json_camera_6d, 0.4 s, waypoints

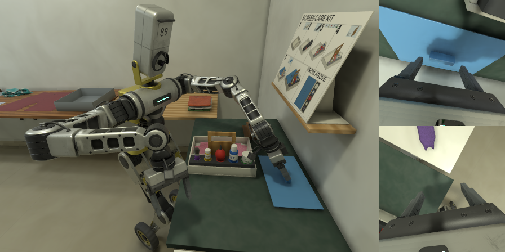R -46 224 563, 19 94 28, -85 30 -44, 90. L 385 175 788, 55 76 36, 11 -49 86, 90. Base. Camera 619, -6 -87 -49
{"right": {"position": [-0.046, 0.224, 0.563], "rotation": [0.495, 0.151, -0.856, -0.847, 0.301, -0.437], "gripper": 0.090}, "left": {"position": [0.385, 0.175, 0.788], "rotation": [-0.829, 0.432, 0.354, 0.114, -0.489, 0.864], "gripper": 0.090}, "base": [0.000, 0.000, 0.000]}

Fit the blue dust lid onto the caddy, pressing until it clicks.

{"right": {"position": [-0.045, 0.224, 0.563], "rotation": [0.495, 0.151, -0.855, -0.847, 0.301, -0.437], "gripper": 0.090}, "left": {"position": [0.403, 0.200, 0.801], "rotation": [-0.829, 0.431, 0.355, 0.115, -0.490, 0.864], "gripper": 0.090}, "base": [0.000, 0.000, 0.000]}
